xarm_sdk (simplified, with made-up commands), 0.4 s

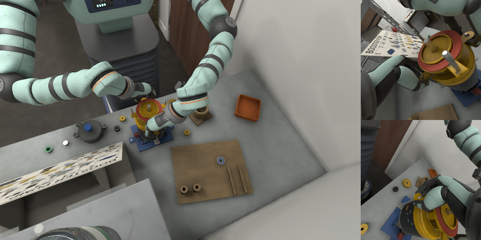R 426 -20 154, 0 0 -100, 0 100 0, 12, tips 11 28 104, 20 53 104, 5 53 104. L 555 -20 154, 0 -1 -100, 1 100 -1, 10, tips 12 -28 104, 21 -53 105, 4 -48 104. Base. Camera 803 -100 760, -38 25 -89, 40 91 8
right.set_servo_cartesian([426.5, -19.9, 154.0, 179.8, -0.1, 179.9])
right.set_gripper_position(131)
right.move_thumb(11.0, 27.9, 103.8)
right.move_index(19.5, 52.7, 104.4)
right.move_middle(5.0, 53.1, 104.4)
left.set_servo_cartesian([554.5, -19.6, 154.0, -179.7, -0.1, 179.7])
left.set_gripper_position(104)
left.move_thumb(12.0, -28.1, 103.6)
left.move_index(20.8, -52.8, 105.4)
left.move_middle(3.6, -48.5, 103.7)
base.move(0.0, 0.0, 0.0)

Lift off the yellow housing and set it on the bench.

right.set_servo_cartesian([426.3, -19.6, 164.2, 179.8, -0.1, 179.8])
right.set_gripper_position(0)
right.move_thumb(16.5, 54.5, 91.4)
right.move_index(17.8, 40.7, 100.0)
right.move_middle(4.1, 40.8, 99.0)
left.set_servo_cartesian([553.7, -20.2, 164.0, -179.7, -0.1, 179.6])
left.set_gripper_position(0)
left.move_thumb(16.3, -52.1, 93.2)
left.move_index(17.8, -37.4, 99.2)
left.move_middle(4.6, -41.1, 100.3)
